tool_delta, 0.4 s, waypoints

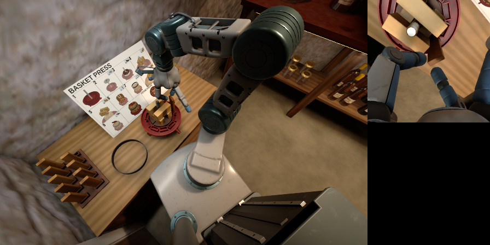R -66 534 424, 0 100 0, 70 0 71, 17, tips 0 -18 157, 122 0 140, 0 18 158, -122 0 140. Base. Camera 738, 0 88 47, 100 0 0

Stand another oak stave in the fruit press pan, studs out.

R492436478499498410499t500500500i502500498m500500500r499500499 B500500500
